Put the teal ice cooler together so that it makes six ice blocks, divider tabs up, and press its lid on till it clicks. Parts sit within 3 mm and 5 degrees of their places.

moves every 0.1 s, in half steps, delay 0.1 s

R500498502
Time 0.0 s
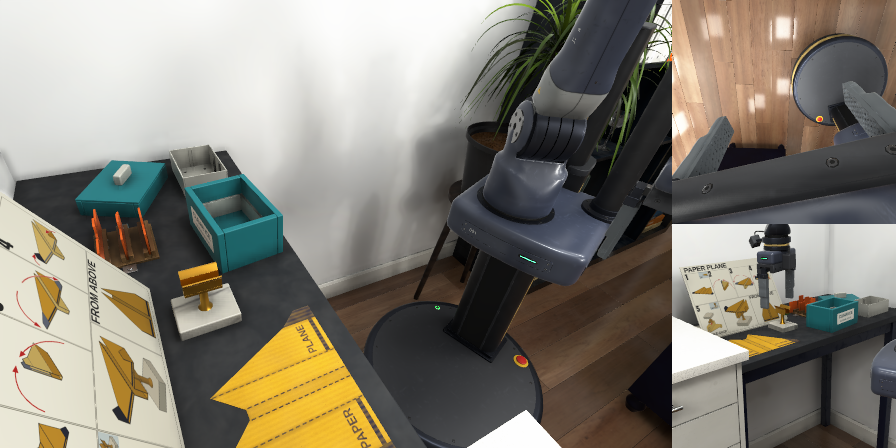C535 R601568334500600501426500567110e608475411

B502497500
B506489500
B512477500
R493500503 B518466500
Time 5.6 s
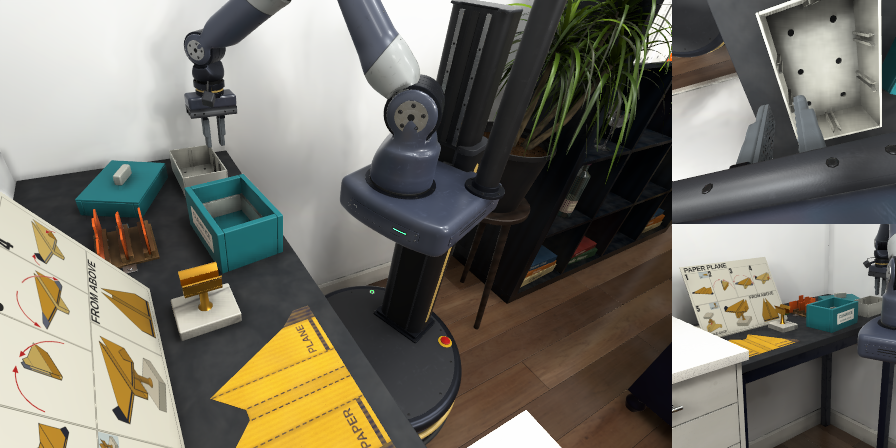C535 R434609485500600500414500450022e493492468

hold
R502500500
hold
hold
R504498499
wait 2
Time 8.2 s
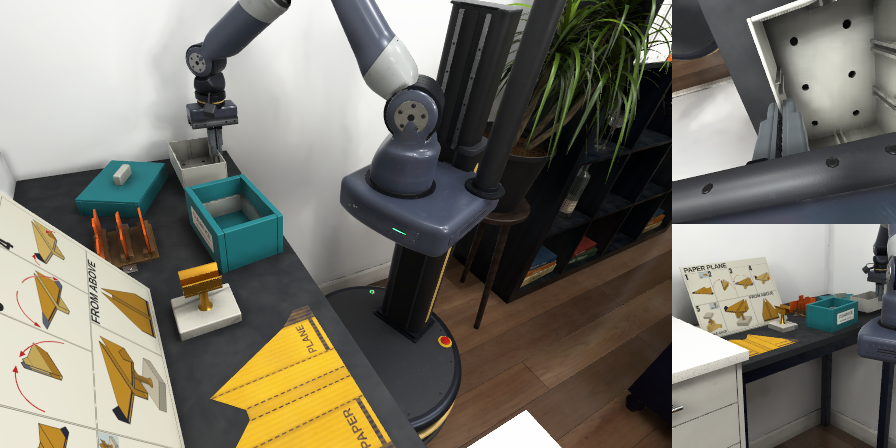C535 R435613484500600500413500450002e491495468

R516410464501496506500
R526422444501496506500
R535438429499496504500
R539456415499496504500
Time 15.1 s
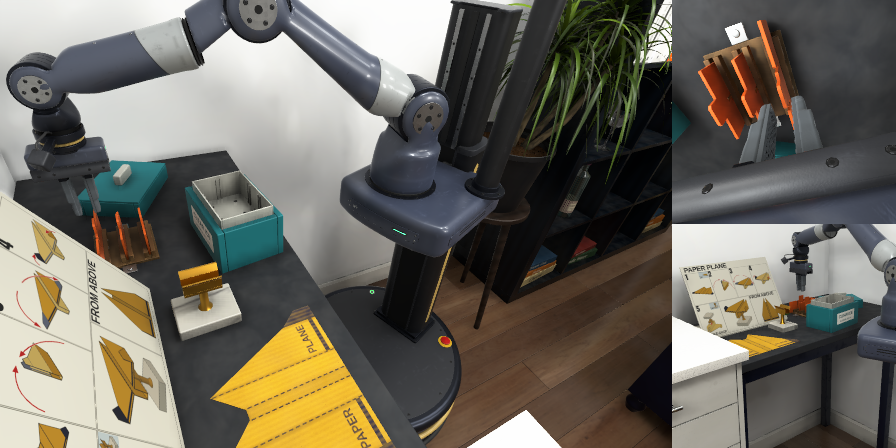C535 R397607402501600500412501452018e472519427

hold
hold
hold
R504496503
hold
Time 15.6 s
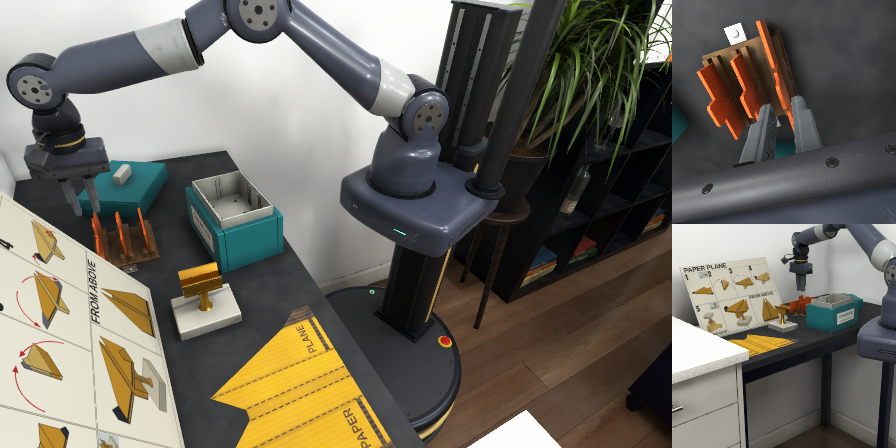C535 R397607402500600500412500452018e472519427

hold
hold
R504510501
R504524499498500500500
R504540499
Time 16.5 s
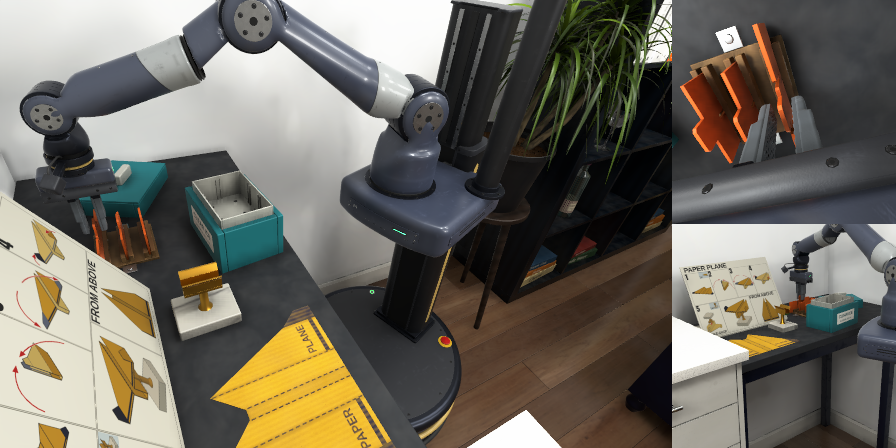C535 R398618401501600499412500452018e471523426

R502506500500500500500
hold
hold
hold
hold
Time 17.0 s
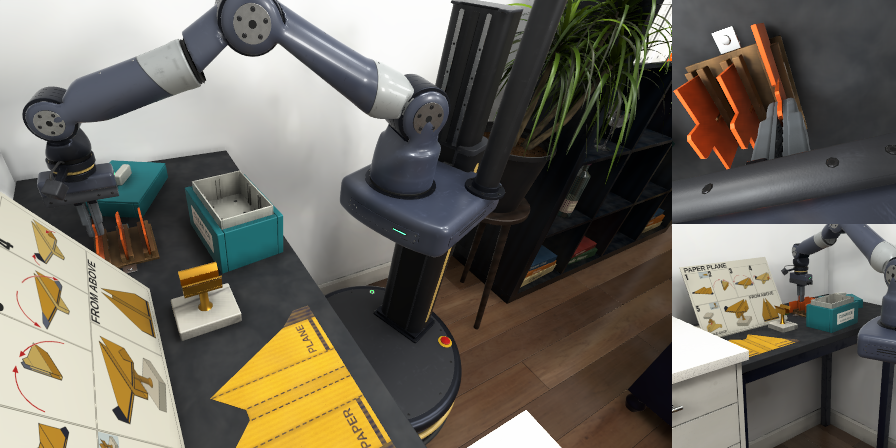C535 R398620401500600500412500452003e470524426

R502488500
R502472502
R504442503
R506416503
R521404508500498500500
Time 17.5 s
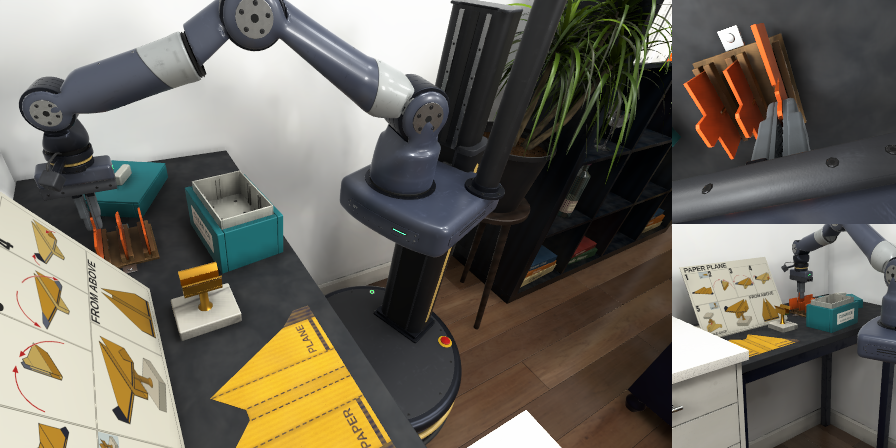C535 R398614402500600499412500452003e472521426

R538404513500496500500
R561416521500494500500
R578434528
R592452532500496500500
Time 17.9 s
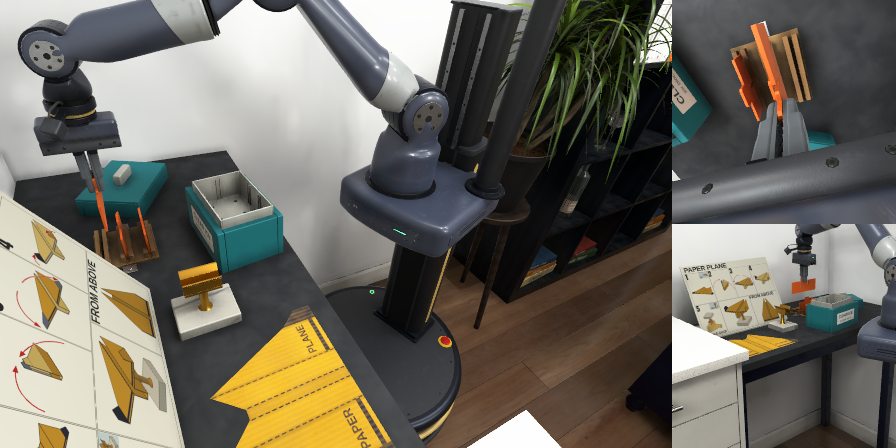C535 R403596403500600499413499451003e481506429

R600468534500496498500
R601482536500496498500
R605490537500494498500
R603498536
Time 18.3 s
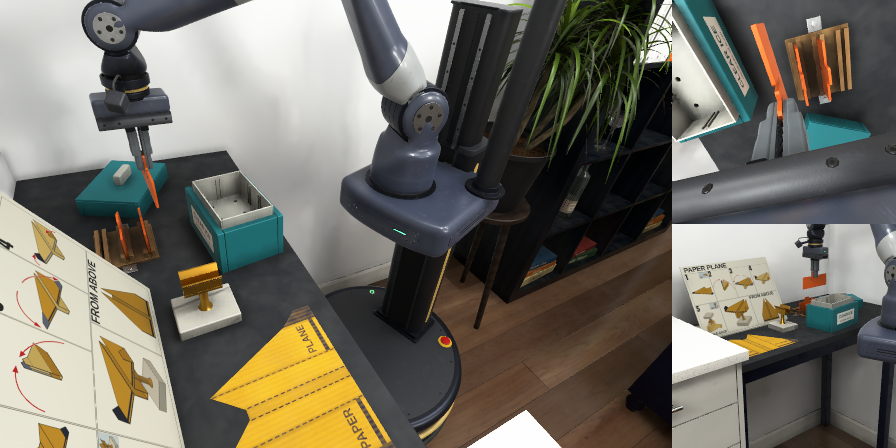C535 R426587412500600499415499448003e498489435

R603502536500496500500
R596508533500496500500
R584510529500496498500
R561508521
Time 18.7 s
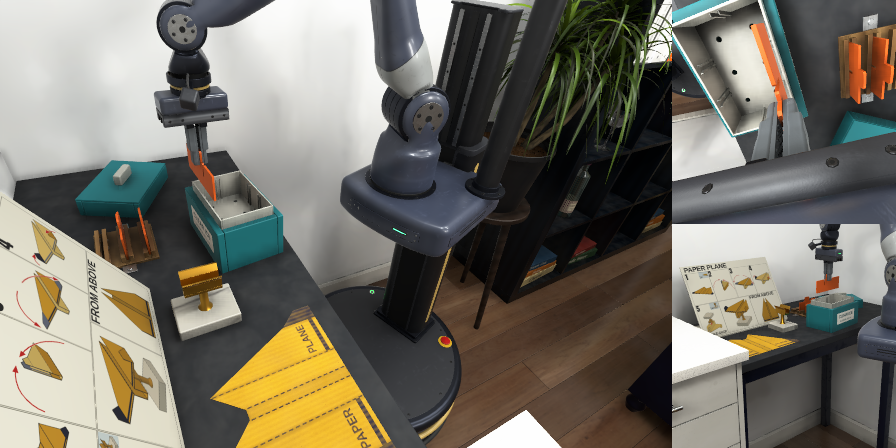C535 R448587419499600499417499445003e514479441

R536506512500498500500
R517504505
hold
hold
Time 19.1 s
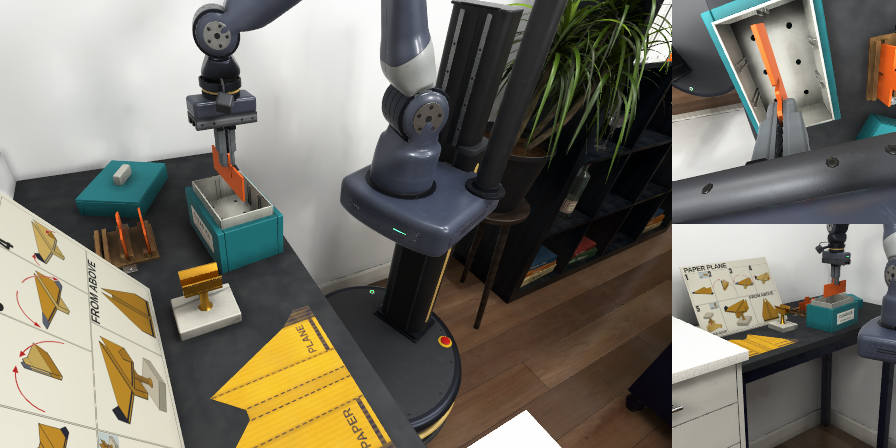C535 R457589423500600499418499443003e521477443

hold
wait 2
R498500500
hold
hold
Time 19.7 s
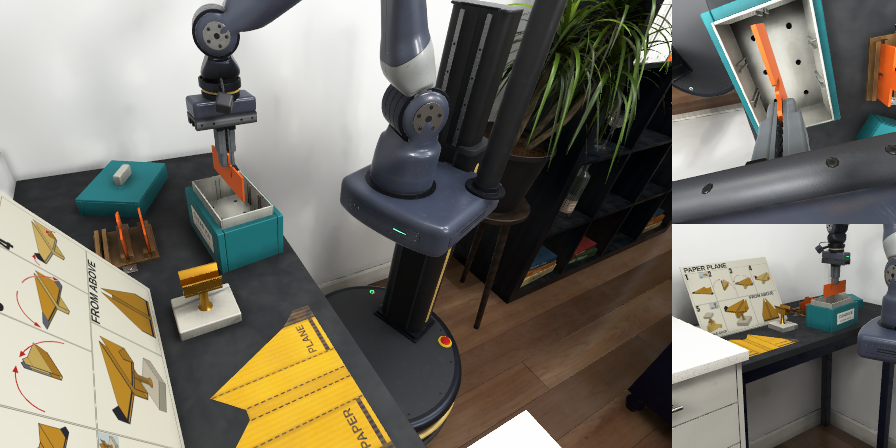C535 R457589422500600499418499443003e520477442

hold
R507504493502500500500
R510510488504500499500
R510518488
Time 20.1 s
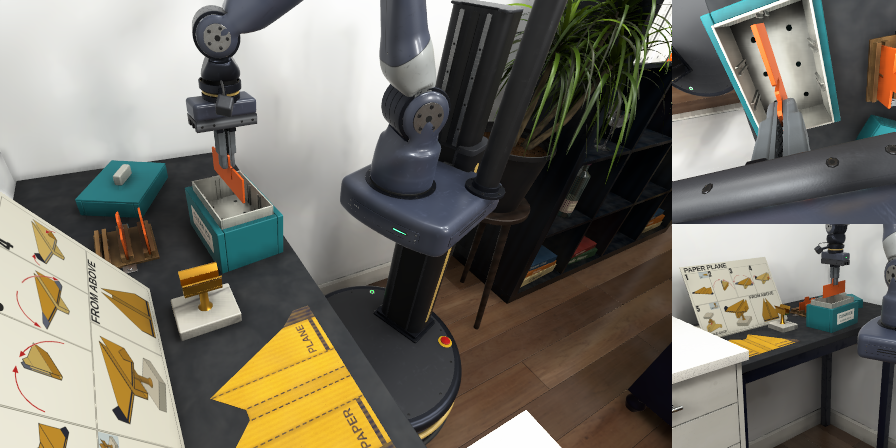C535 R458589421500600500418500443003e520477442

R506522491
R503524496
R502524500
R502530502
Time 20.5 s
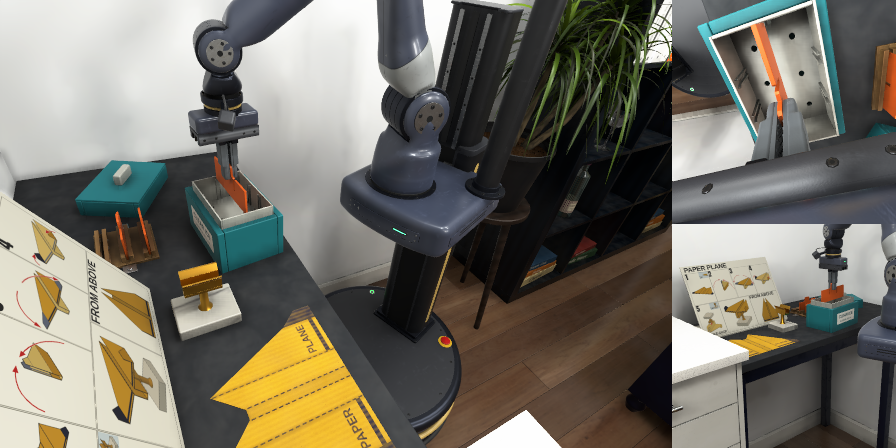C535 R459594420501600501418501443003e518478440

R500538500
R500540500
R500540500
R500532502
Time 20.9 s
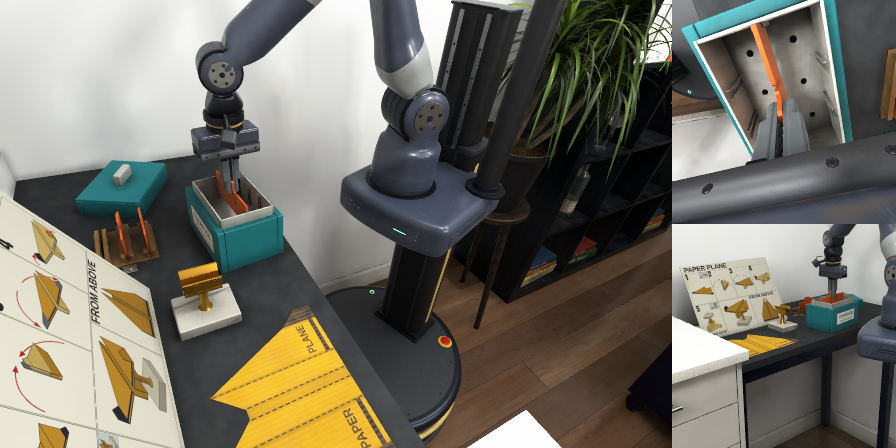C535 R459603420501600501418501443003e512480438

R502522502500500500516
hold
R502502500
hold
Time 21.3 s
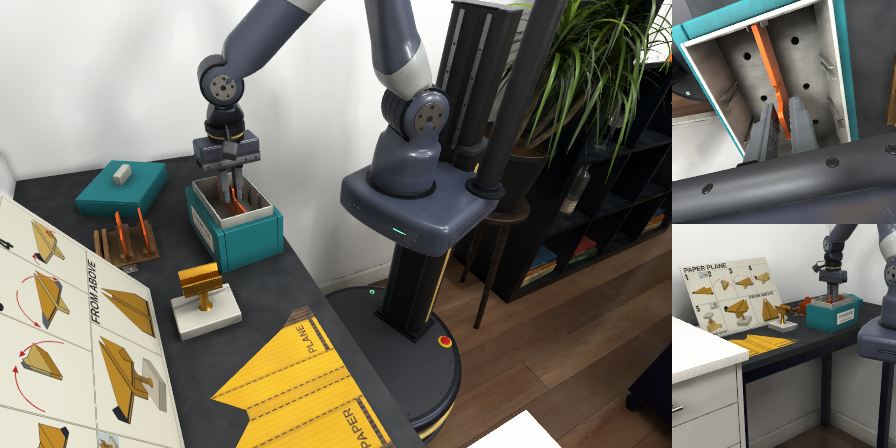C535 R459607420501600501418501443014e509482437

hold
hold
hold
hold
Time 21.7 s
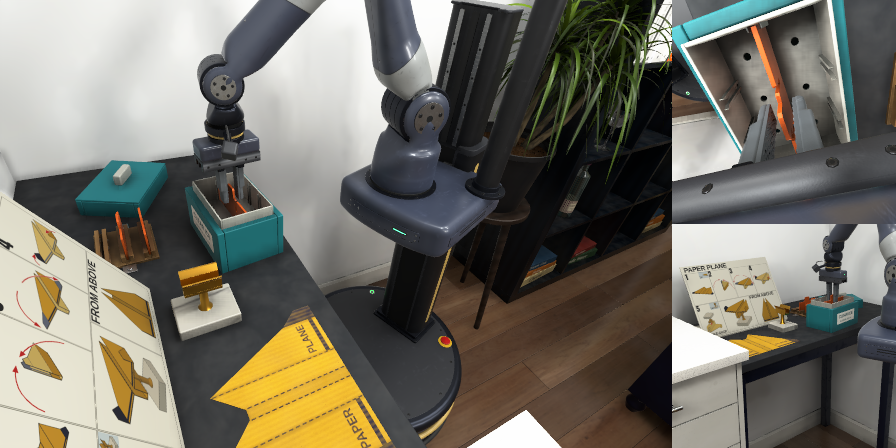C535 R459607420501600501418501443019e509482437

R500486500
R500468500
R498442500
R490424498500502500500
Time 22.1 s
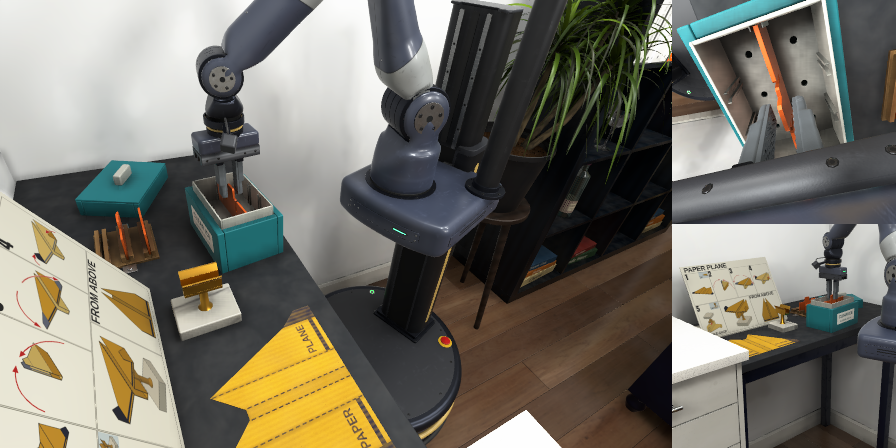C535 R459602420501600501418501443019e511481438

R459434489500504500500
R427460479500506500500
R409498474500506500500
R403528473500506500500
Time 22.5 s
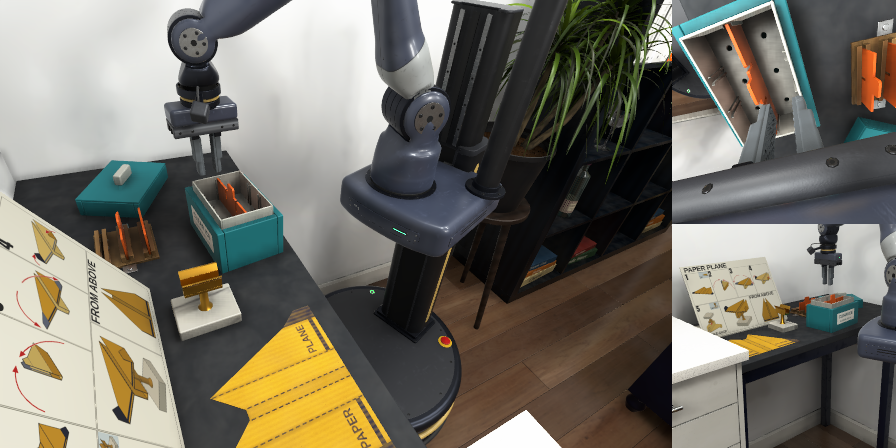C535 R448590416500600501416501446019e513480439

R405548475498506500500
R409556476498506502500
R419556478500506502500
R429552477500506500500
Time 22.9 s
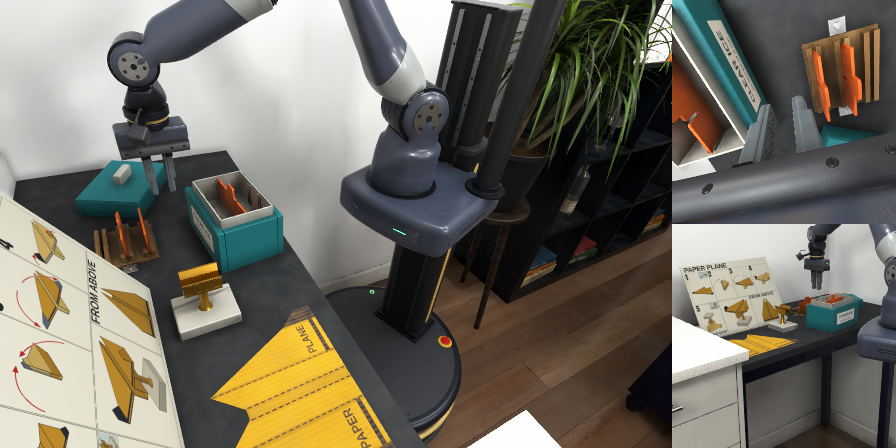C535 R429599411501600500414501449019e495492433

R448540485
R469526491
R489510496
hold
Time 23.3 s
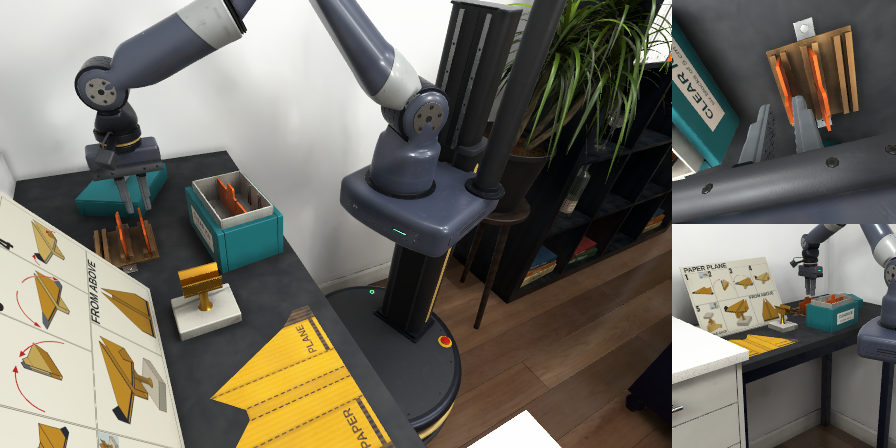C535 R417608407501600500412501452019e484502430

hold
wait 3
R504498503
hold
hold
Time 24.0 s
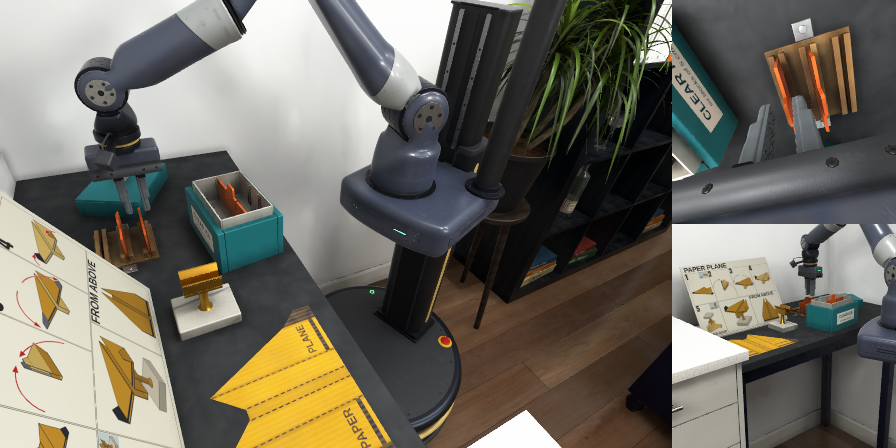C535 R417608407501600500412501452019e484503430

hold
R502510502500502502500
R500524502
R500538502
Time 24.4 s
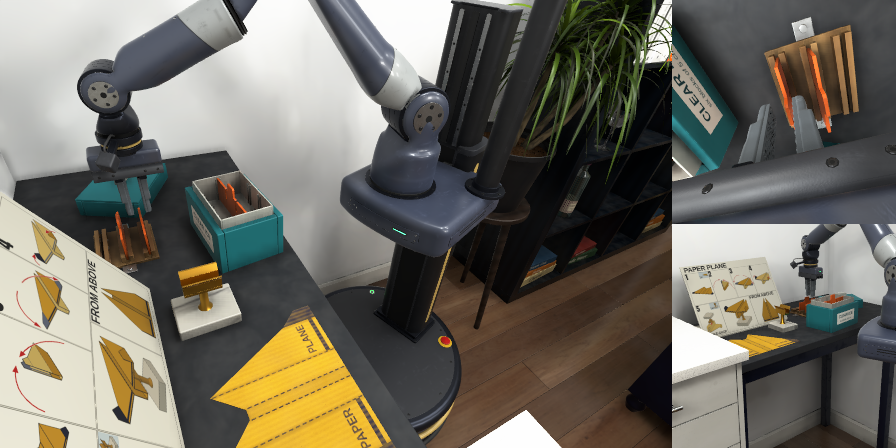C535 R418610408500600500412500452019e484503430

R498544500
R500538500
R502530500498500502481
R502516500
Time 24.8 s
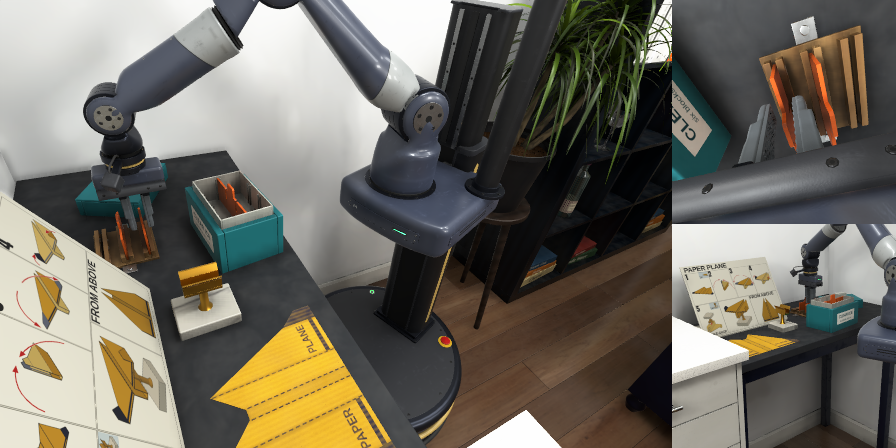C535 R417618408500600500412500453019e480507429

R502506502500500500500
hold
hold
R500500500
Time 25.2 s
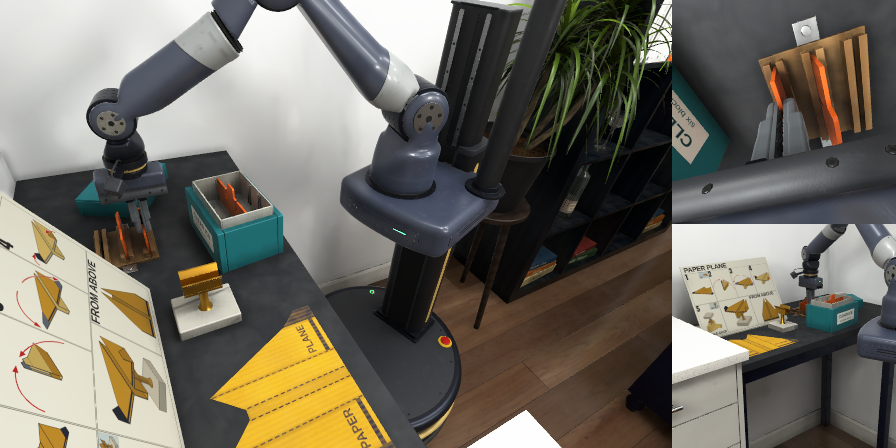C535 R417620408500600500412500453003e479508429

hold
hold
R502486500
R502470500500502500500
R502444500500506500500
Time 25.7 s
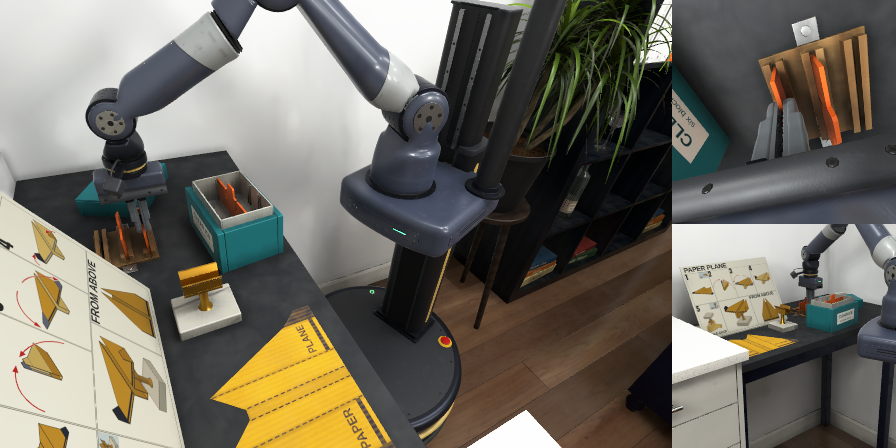C535 R417620408500600500412500453003e480508429

R504426503500514500500
R514416502500534500500
R526418504500550500500
R540422505500558500500
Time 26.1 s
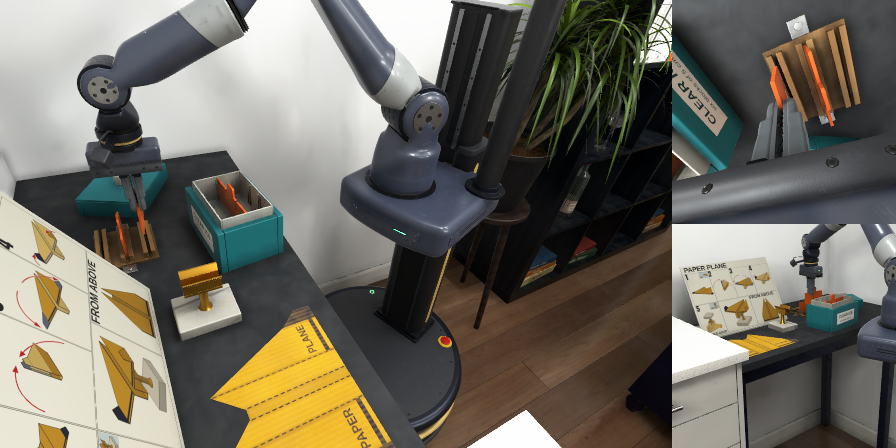C535 R418606408500600500406500465003e486501430

R550432505500558500500
R560440506500558500500
R568446508498560500500
R574454509498560500500
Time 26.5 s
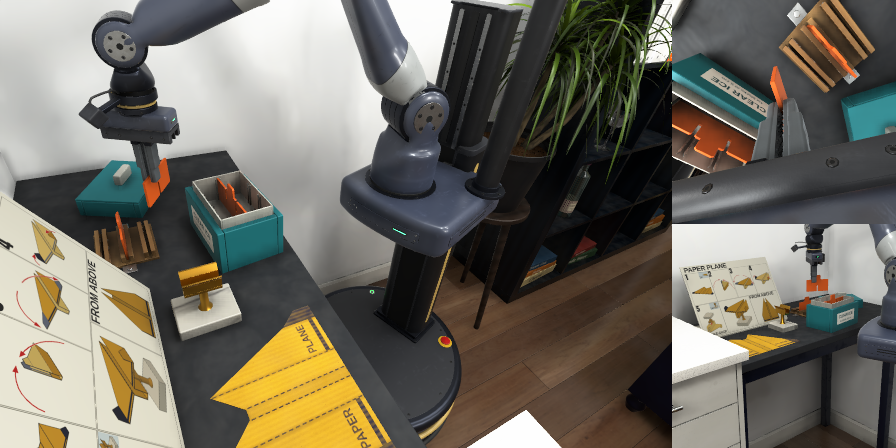C535 R428590409500600500400500508003e498489433

R578462509500560498500
R580472508500558498500
R582484508500558498500
R580504508498558498500
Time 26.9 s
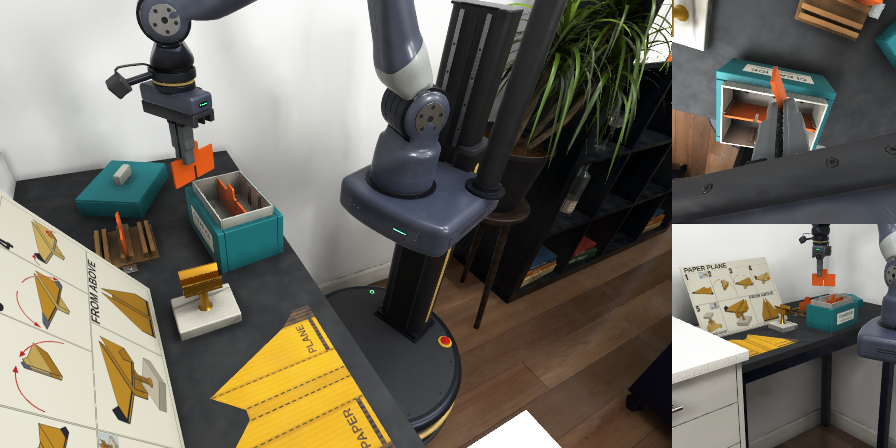C535 R444582411499600500413500550003e513480437

R568520508498554500500
R544528506500542500500
R520526501500526498500
R504516501500512498500
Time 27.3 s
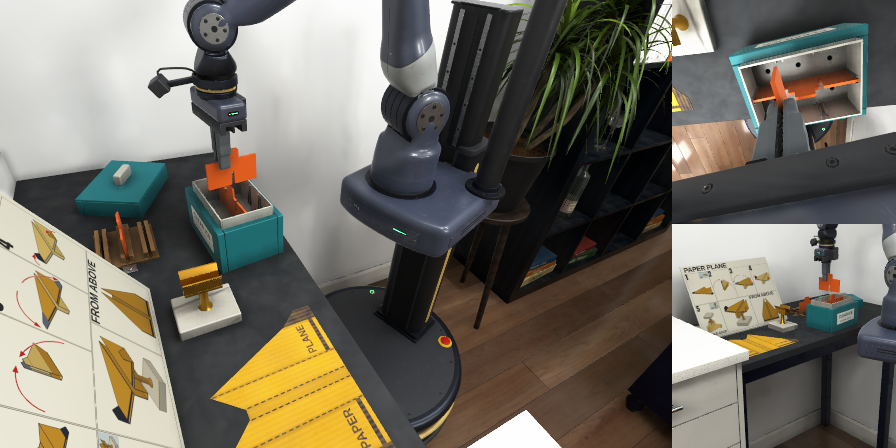C535 R458584412500600499437500578003e522477440

hold
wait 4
R500500500
hold
hold
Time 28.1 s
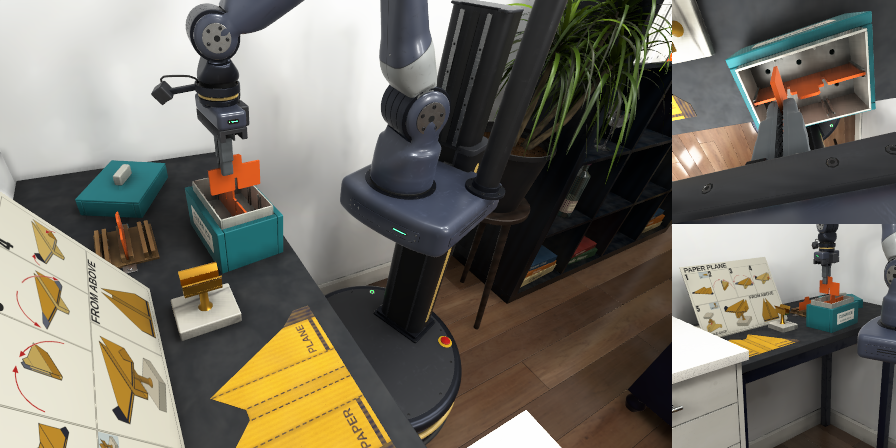C535 R459587412500600500444500583003e521477439

hold
R498510502
R497522504
R498528502
R498526502
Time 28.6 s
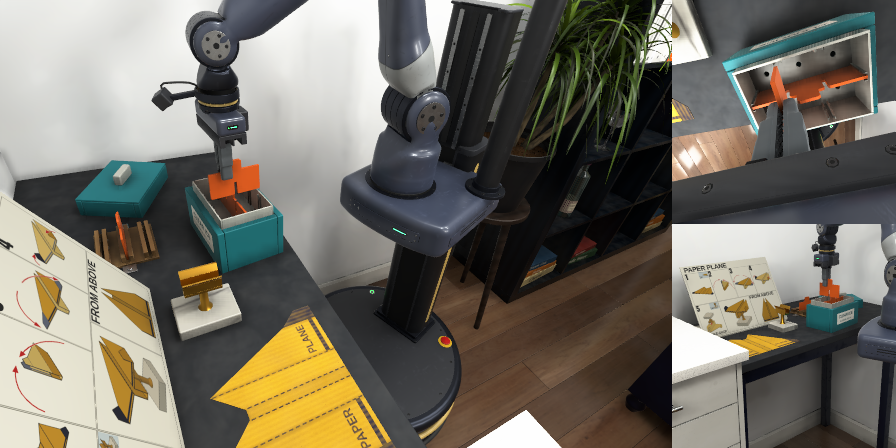C535 R459591412500600500443500582003e519478439

R500524502
R500526502
R500532500
R500538500
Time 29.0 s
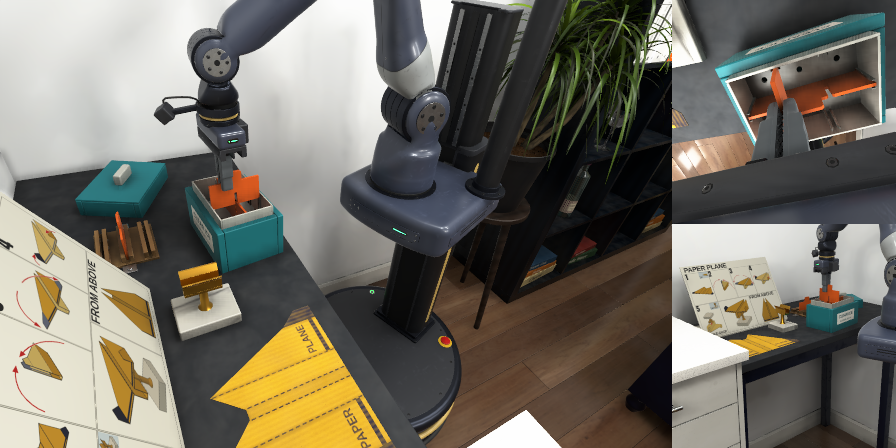C535 R458596412500600500443500583003e515479437

R500540500
R500540500
R500532500
R500522500500500500516
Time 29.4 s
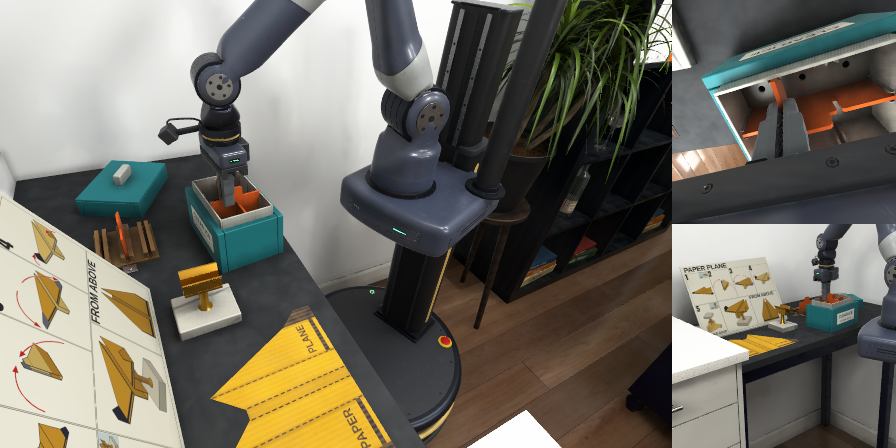C535 R459604412500600500444500583003e510482435

hold
hold
hold
hold
